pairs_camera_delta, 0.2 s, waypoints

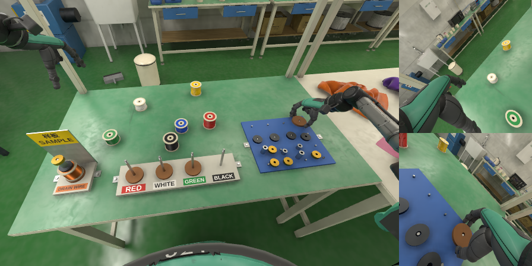R 438 -57 754, -1 63 78, -42 -71 57, 57, tips 15 14 124, 24 88 126, 6 84 125, -10 41 65, -21 40 59. L -402 -183 535, 0 63 78, -16 77 -62, 96, tips 15 12 123, 24 -105 124, 6 -106 125, -10 -40 66, -21 -39 60. Base. Head -8 49. Camera 570, 1 -63 -78

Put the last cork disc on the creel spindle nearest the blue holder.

R: position x=-10 y=-13 z=-16 rotation rx=+0.0 ry=-0.6 rz=-0.7 grip=-19 thumb thumb_x=+1 thumb_y=+16 thumb_z=-2 index index_x=-1 index_y=-8 index_z=+0 middle middle_x=+0 middle_y=-10 middle_z=-1 ring ring_x=+0 ring_y=+0 ring_z=-4 little little_x=+1 little_y=+0 little_z=-3 | L: position x=+1 y=+0 z=+1 rotation rx=-0.1 ry=+0.2 rz=-0.2 thumb thumb_x=+0 thumb_y=+0 thumb_z=+0 index index_x=-1 index_y=+0 index_z=+0 ring ring_x=+0 ring_y=+0 ring_z=+0 little little_x=+0 little_y=+1 little_z=+1 | base forward=+0 left=+0 turn_left=+0.0 | head pan=-0.1 tilt=-0.1
